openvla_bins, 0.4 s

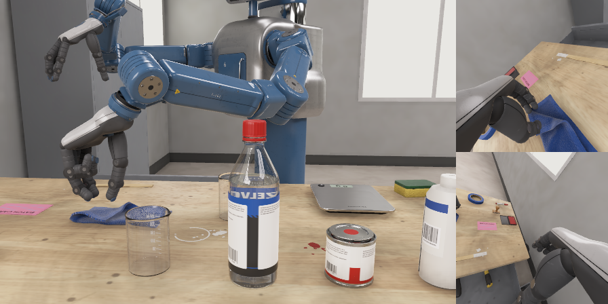R -488 -252 1232, 0 98 18, -77 12 -62, 136, tips 21 -15 175, 30 148 177, 6 149 178, -18 150 173, -40 147 146. L -278 86 815, 0 98 18, 96 5 -26, 28, tips 22 -43 176, 33 -93 177, 9 -92 177, -14 -57 93, -31 -55 84. Camera 1199, 0 -98 -18

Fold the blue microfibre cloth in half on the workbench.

127 129 128 128 128 128 255 128 128 128 128 128 128 128 128 128 128 128 128 128 128 128 135 153 125 129 133 134 59 128 133 130 128 128 129 128 126 129 128 128 129 129 128 129
